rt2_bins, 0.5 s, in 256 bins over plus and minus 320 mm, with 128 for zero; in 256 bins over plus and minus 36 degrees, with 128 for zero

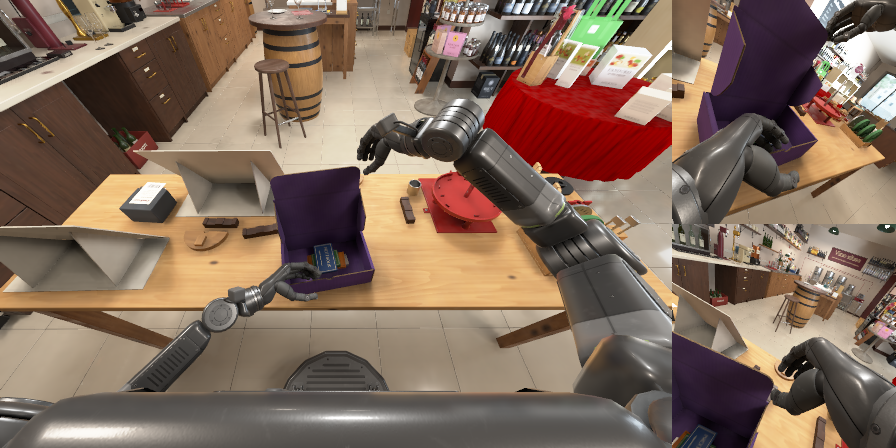R 519 -71 1129, 13 39 -91, 95 21 23, 29, tips 15 25 125, 21 69 125, 4 69 125, -13 70 122, -28 72 109. L 304 56 909, -6 -93 -36, -100 8 -2, 45, tips 15 -17 124, 21 -77 125, 4 -77 125, -13 -77 122, -28 -79 109. Base. Head 0 52. Camera 65 -1 1463, 62 0 -78, 0 -100 0

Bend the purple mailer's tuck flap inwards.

0 123 153 131 75 103 110 178 128 128 128 128 128 128 128 128 128 128 128 128 128 128 128 128 128 128 128 128 128 137 128 128 128 128 128 128 128 128 128 128 128 128 128 128 128 128 128 128 128 128
